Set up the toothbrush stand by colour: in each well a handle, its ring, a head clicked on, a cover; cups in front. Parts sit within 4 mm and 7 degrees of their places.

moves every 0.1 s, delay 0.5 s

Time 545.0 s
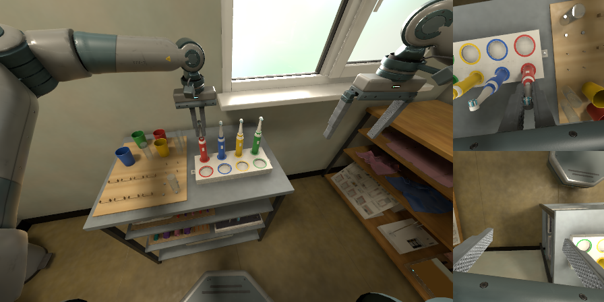C544 R596575342500600500400500499128e653535285 L476593368500600501402500481014e401520327

hold
hold
hold
hold
L498506499
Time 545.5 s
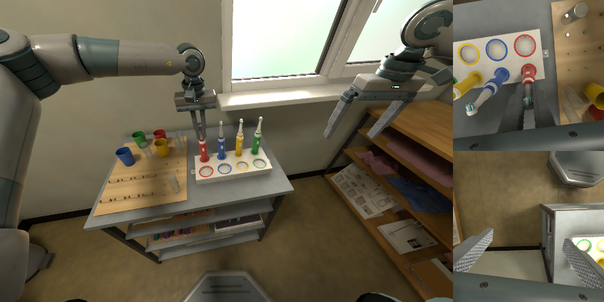C544 R596575342500600500400500499128e653535286 L476596369500600501402500481014e401522328

L498502499
L498500499
L498499499499500500512
hold
hold
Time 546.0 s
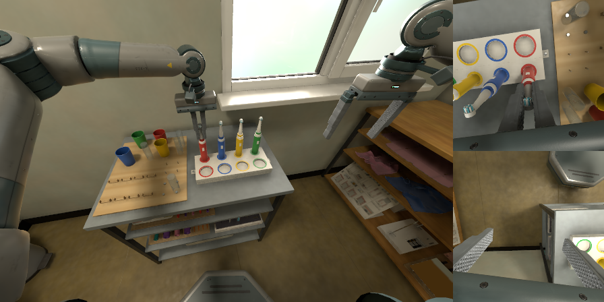C544 R596575342500600500400500499128e653535286 L476597368500600501402500481014e401522328

hold
L499496498
L499488499e503492498
L499476499
L499460499
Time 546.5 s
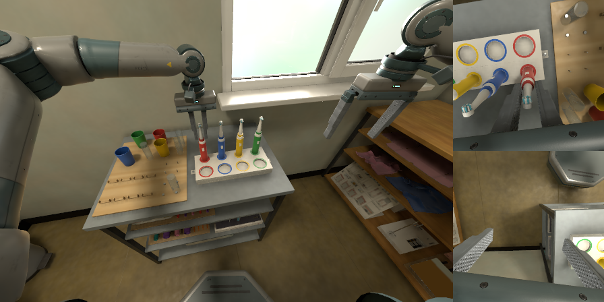C544 R596575342500600500400500499128e653535285 L476597368500600500402500481026e401522327

L499447498500500500504
L496439496
L493437493e501471487
L486448488e494475485
L480465483500500500504
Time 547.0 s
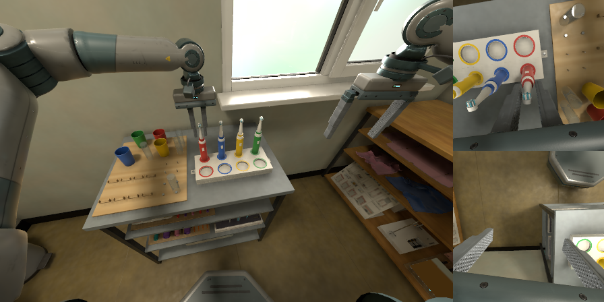C544 R596575342500600500400500499128e653535285 L476588368500600500402500481026e401518326

L473493477
L468517472
L465535468
L466543464500500500504
L469544459e460520484
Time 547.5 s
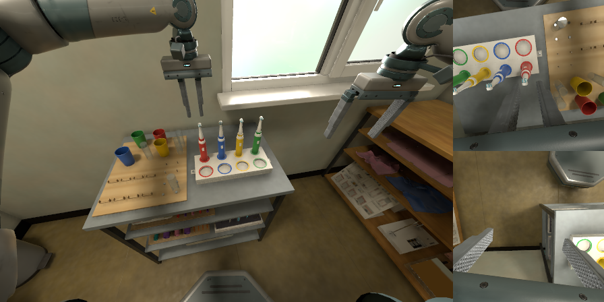C544 R596575342500600500400500499128e653535285 L472568365500600500402500481034e400507321

L472543454e462519482
L477541449e467518483
L481541448499500500504e471519485
L486544454e478521491
L490548464e484524497
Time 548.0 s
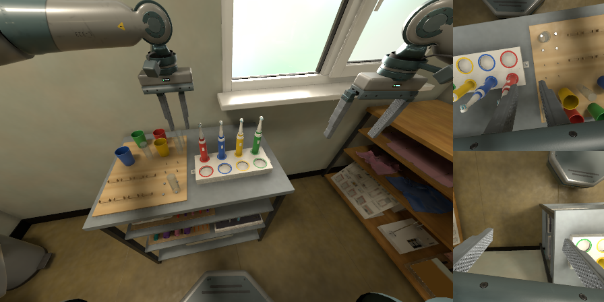C544 R596575342500600500400500499128e653535285 L460580352500600501402500481038e383513314

L494545477e491523502
L497537488
L499522495
hold
hold
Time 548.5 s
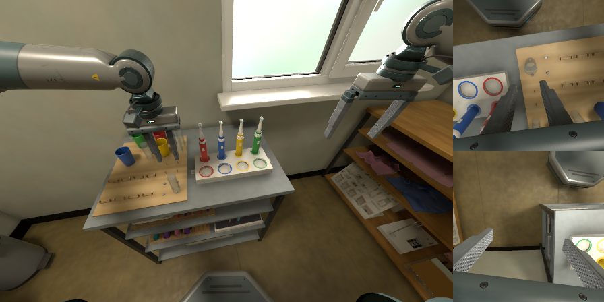C544 R596575342500600500400500499128e653535285 L452598334500600501402500481042e372521308

hold
L499499499
hold
L499506500
L499518500
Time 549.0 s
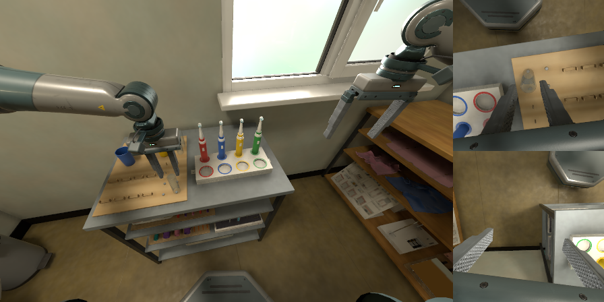C544 R596575342500600500400500499128e653535285 L451608331500600500402500481042e371526310

L499529499
L499532499
L499526499
L500516499
hold
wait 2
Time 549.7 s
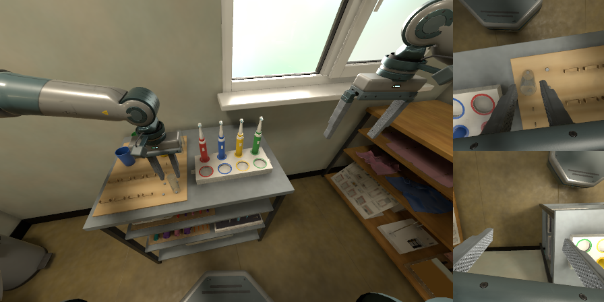C544 R596575342500600500400500499128e653535285 L451614331500600500402500481042e371531311

L499500499500500500485
hold
hold
hold
L500497499
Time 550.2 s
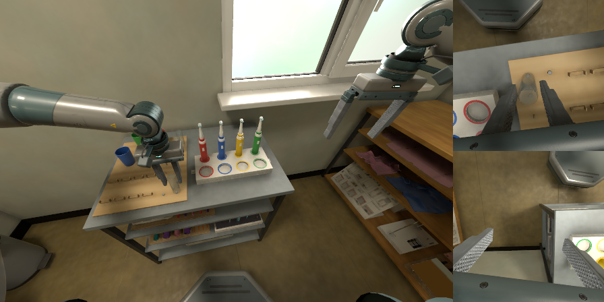C544 R596575342500600500400500499128e653535285 L451620331500600500402500481042e371533312

L501487500500500500494e502490499
L505474502e504482499
L515460508e514474504
L526451514e525471511
L537448521e537469518
L544449525e543470521
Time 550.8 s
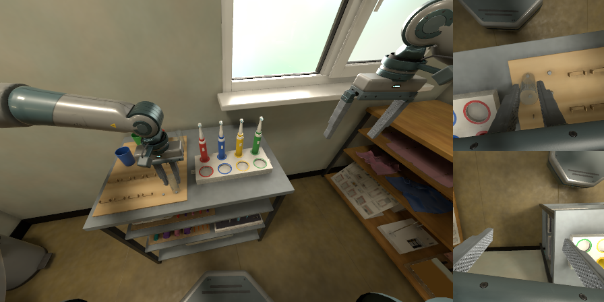C544 R596575342500600500400500499128e653535285 L451619331500600500402500481031e371533312

L549453528e548472522
L551456529e551475521
L552458529e553478520
L552459529e554481518
L553460530e556481516
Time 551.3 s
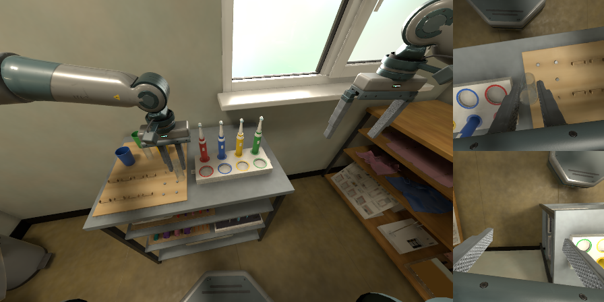C544 R596575342500600500400500499128e653535285 L462601337499600499402499481031e381521316

L553461530
L553460530
L552460530
L552460530
L553460530
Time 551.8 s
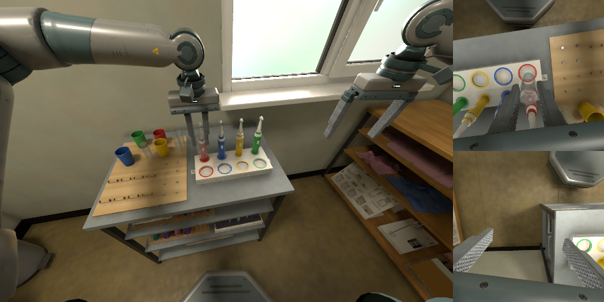C544 R596575342500600500400500499128e653535285 L483583349499600499402499481031e403511324

L553461530
L553463530
L553467530
L552473530
L547489527
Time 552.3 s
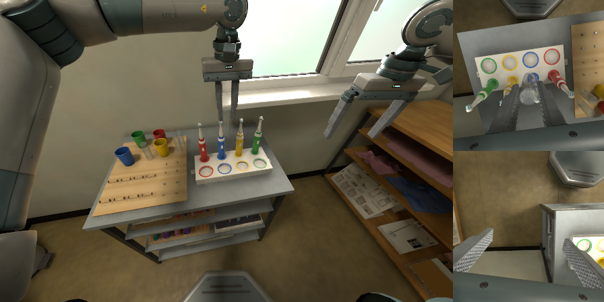C544 R596575342500600500400500499128e653535285 L505567362499600499402499481031e428505328

L539506522
L525521515
L512527508
L503522503
hold
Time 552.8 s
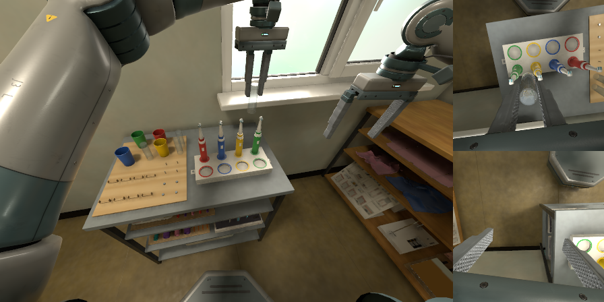C544 R596575342500600500400500499128e652535285 L528554375500600498402499481031e460506326

hold
hold
hold
hold
L498506499
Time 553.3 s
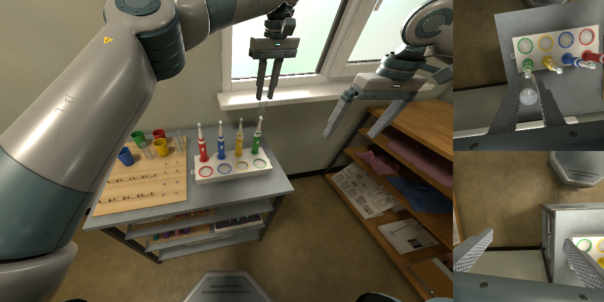C544 R596575342500600500400500499128e652535285 L534563379500600500402500481031e469511327

L499514499e498506502
L499528498e494510505
L499537498e492515508
L499543498
L499541499
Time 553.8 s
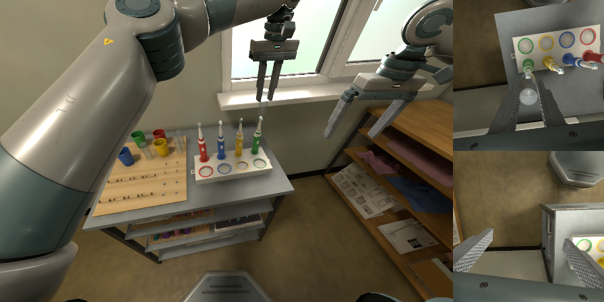C544 R596575342500600500400500499128e652535285 L535564379500600500402500481031e468512327

L499535499
L498528498
L498521498
L499518498
L499512499
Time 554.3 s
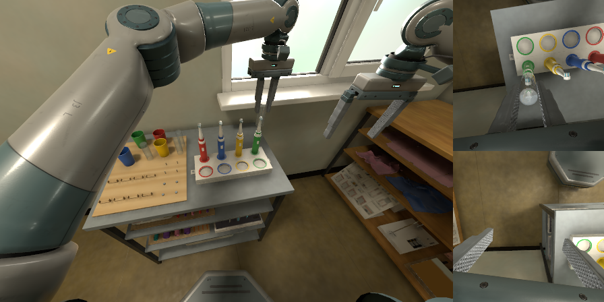C544 R596575342500600500400500499128e652535285 L535578379499600500402499481031e465517330

hold
hold
L499499499
hold
hold
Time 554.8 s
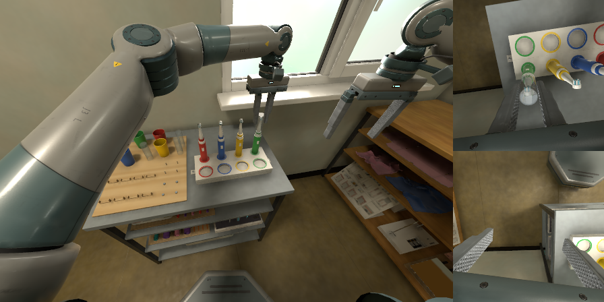C544 R596575342500600500400500499128e652535285 L535588379500600499402500481031e463522333

hold
hold
hold
hold
hold
L499499499500500500511
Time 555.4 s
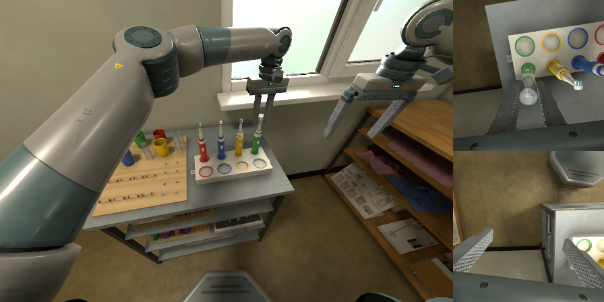C544 R596575342500600500400500499128e652535285 L535588379500600499402500481031e463522333

hold
hold
hold
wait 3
L499492498
L499481498
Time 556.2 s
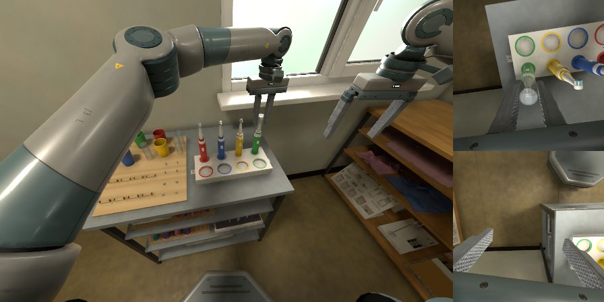C544 R596575342500600500400500499128e652535285 L535588379500600499402499481042e463522333

L497464499501500500500
L494449499
L484441499
L471443499
L455458501
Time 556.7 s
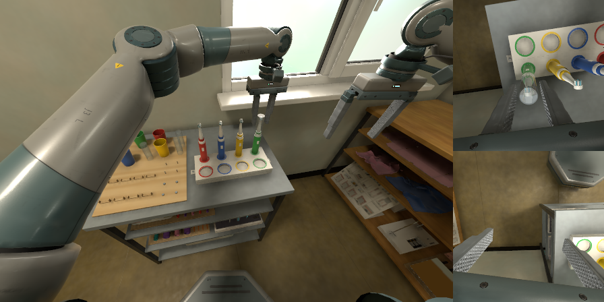C544 R596575342500600500400500499128e652535285 L535586379500600499402499481042e463521332

L442479502
L435500503
L432516502e434504505
L434526502e436509504
L435531502e438513502
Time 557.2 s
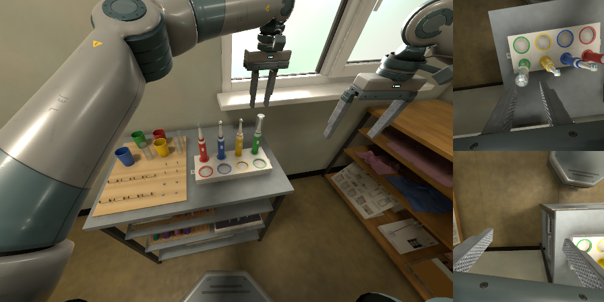C544 R596575342500600500400500499128e652535285 L527565379500600501402500481042e459511329

L436532502e441518501
L436533501e444519499
L436533502e446519496
L436533502
L437533502
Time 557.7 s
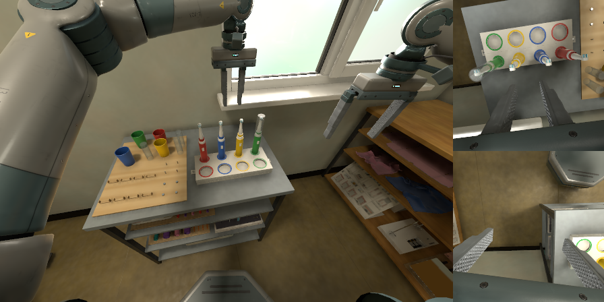C544 R596575342500600500400500499128e653535285 L501571381500600501402500481042e432511331

L437534502
L437534502
L437535502
L440536501e460522487
L446536501e466521488
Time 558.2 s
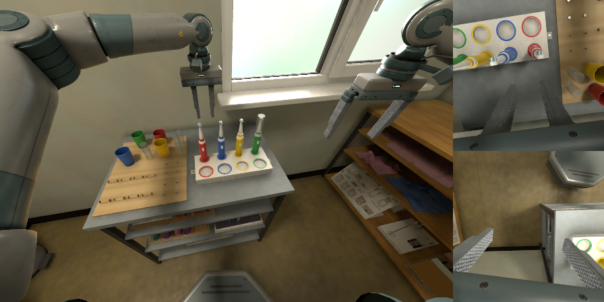C544 R596575342500600500400500499128e653535285 L475585382500600500402500481042e408519329

L459534501e475519491
L474529500500500500500e485517496
L488521500
hold
hold
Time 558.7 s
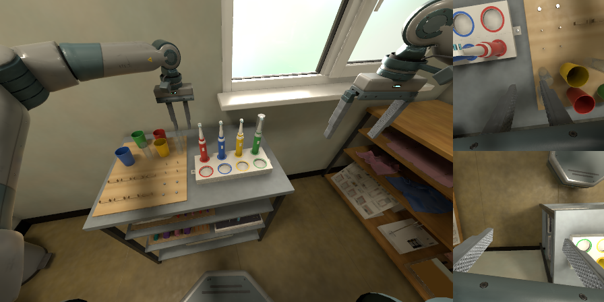C544 R596575342500600500400500499128e653535285 L449601384500600500402500481042e390528324

L500500499
hold
hold
hold
hold
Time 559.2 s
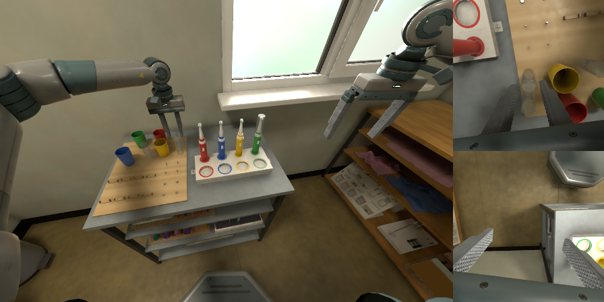C544 R596575342500600500400500499128e653535285 L444608384500600500402500481042e385532322

L500499498
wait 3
L499512501
L499524503
L499533503
L499531502
L499521500
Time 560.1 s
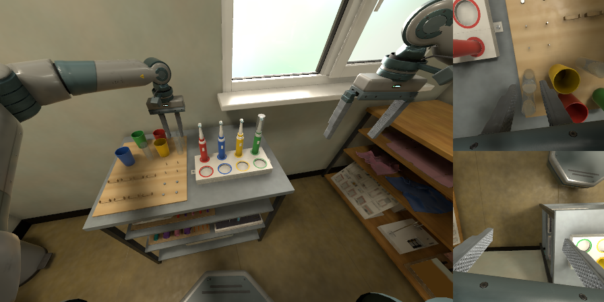C544 R596575342500600500400500499128e653535285 L444608384500600500402500481042e385532322

L499511499
hold
hold
hold
L500499499500500500485
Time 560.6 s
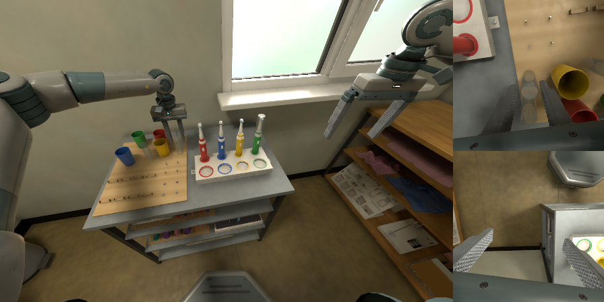C544 R596575342500600500400500499128e653535285 L444619385500600500402500481042e386538324

hold
hold
L499499499
L500492499
L501480499500500500494
L508464498
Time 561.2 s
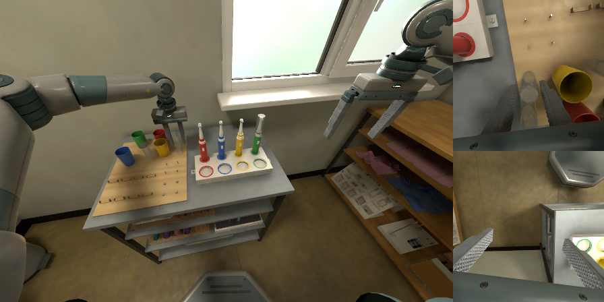C544 R596575342500600500400500499128e653535285 L444620385500600500402500481031e386539324

L519450496e514473502
L530441495e522469505
L539438493e528466506
L544439493e534468508
L547442493e537469508
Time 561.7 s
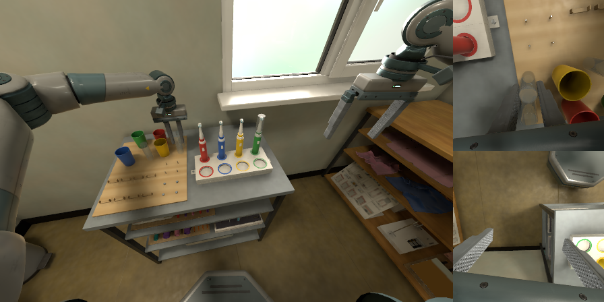C544 R596575342500600500400500499128e653535285 L445615385500600500402500481031e386536324

L549444492e541470508
L550445492e543471507
L552446491e545472505
L553447491e548473504
L554449491
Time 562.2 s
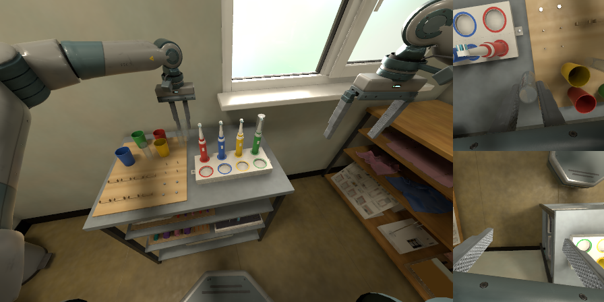C544 R596575342500600500400500499128e653535285 L462589383499600500402499481031e397523326

L556452491
L560458491
L563466490
L564480490
L561496490e556498501
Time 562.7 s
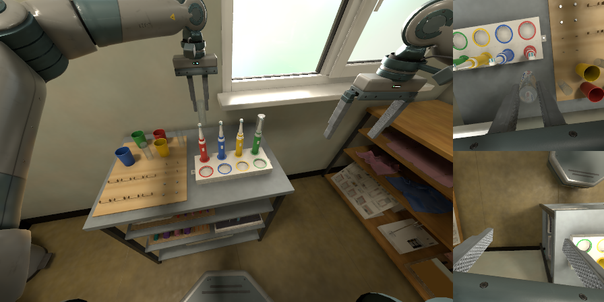C544 R596575342500600500400500499128e653535285 L482569380499600500402499481031e415510328

L548510492
L530519494
L513519497
L502513498
hold
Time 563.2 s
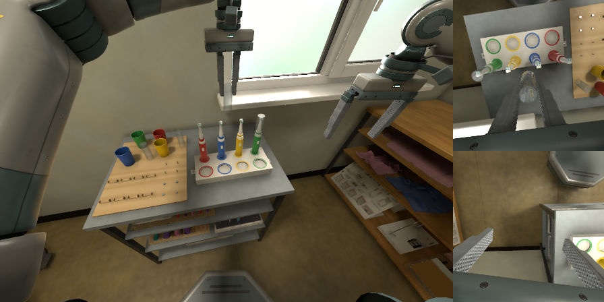C544 R596575342500600500400500499128e652535285 L507557376499600500402499481031e439504328

hold
hold
hold
hold
hold
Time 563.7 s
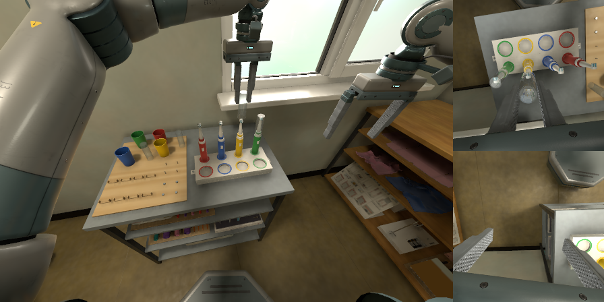C544 R596575342500600500400500499128e653535285 L515563375500600500402500481031e444507329

L498499499
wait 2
L499505500
L499512501
L499525501
L499535501
L499542500
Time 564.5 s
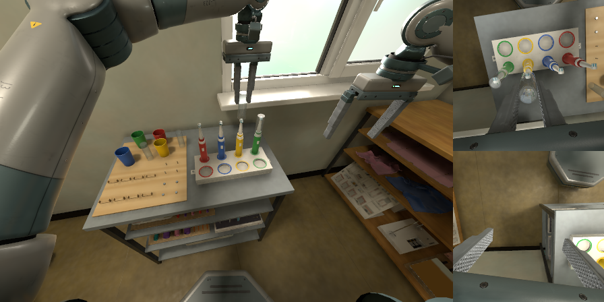C544 R596575342500600500400500499128e652535285 L515563375499600500402499481031e444507329

L499543499
L499537499
L499529498
L499523498e499511504
L499518499
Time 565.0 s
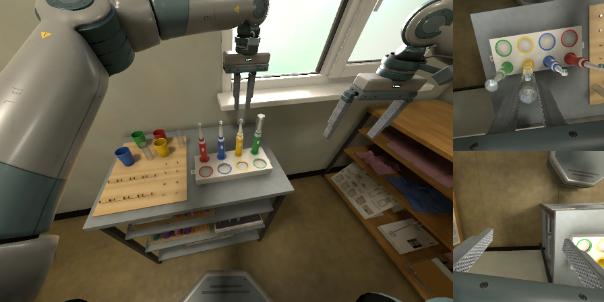C544 R596575342500600500400500499128e653535285 L515575376499600500402499481031e443512331

L499512499
hold
hold
hold
L499501499500500500511
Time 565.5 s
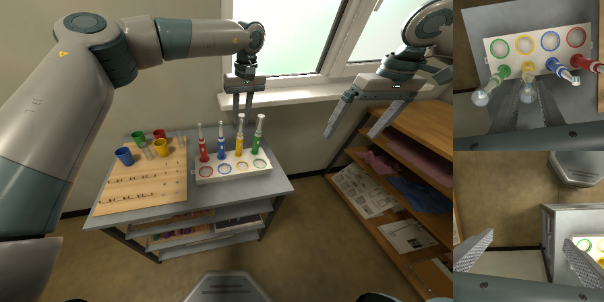C544 R596575342500600500400500499128e653535285 L515587376499600500402499481031e441518334

hold
hold
hold
L499492498
L499481498
L497465499
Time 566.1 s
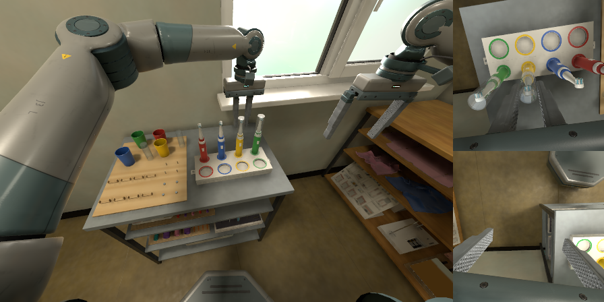C544 R596575342500600500400500499128e653535285 L515588376500600500402500481041e441519334

L495450500
L487442502
L477444505
L462459509
L449480513e468493495
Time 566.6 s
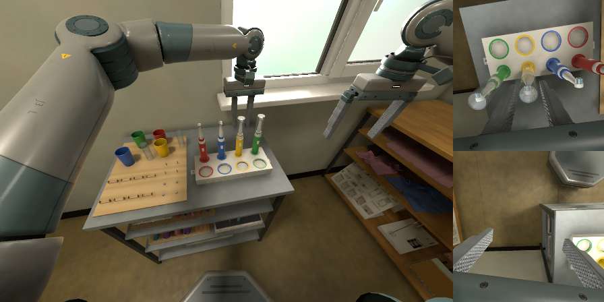C544 R596575342500600500400500499128e653535285 L515584376500600500402500481042e441517333

L441502515e459503498
L438519516
L440529515
L442535515
L443537515
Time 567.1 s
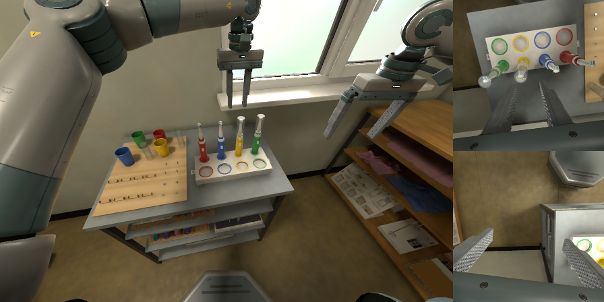C544 R596575342500600500400500499128e652535285 L507565378500600500402500481042e435509330

L443538515
L443538515
L442538515e465523496
L443538514
L444539514
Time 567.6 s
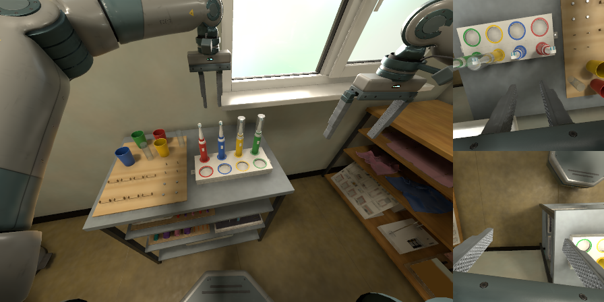C544 R596575342500600500400500499128e653535285 L483574385500600500402500481042e417515330

L447539513
L451540513
L462537510
L475532506
L488522502
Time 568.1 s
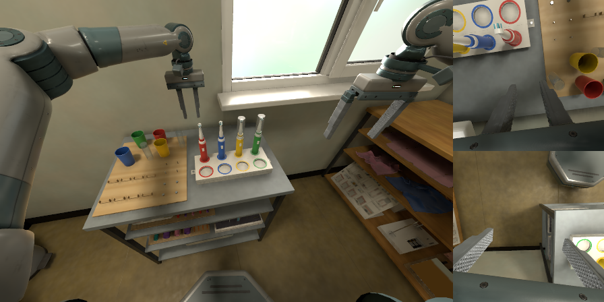C544 R596575342500600500400500499128e653535285 L458592392500600500402500481042e401525328

L496512500
L499504499
hold
hold
L499512498
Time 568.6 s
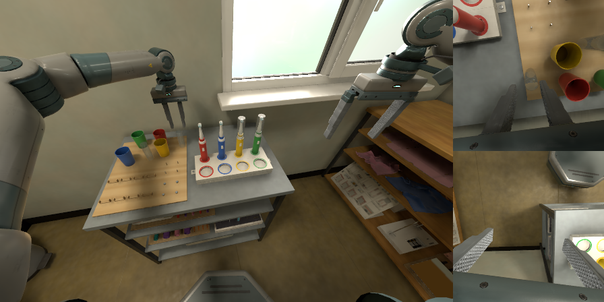C544 R596575342500600500400500499128e653535285 L443607397500600500402500481042e394534327

L500524498
L500533498
L499530499e502514503
L499521499
hold
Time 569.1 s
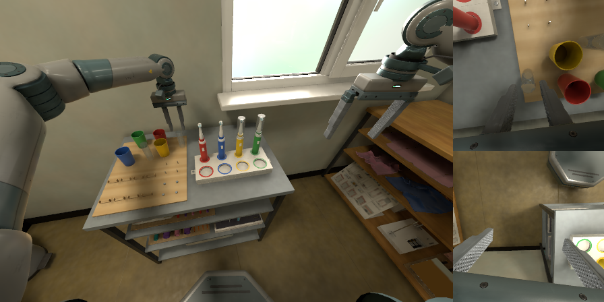C544 R596575342500600500400500499128e653535285 L443609397500600500402500481042e394535328

L500503499
hold
L499500499500500500485
L499499499
hold
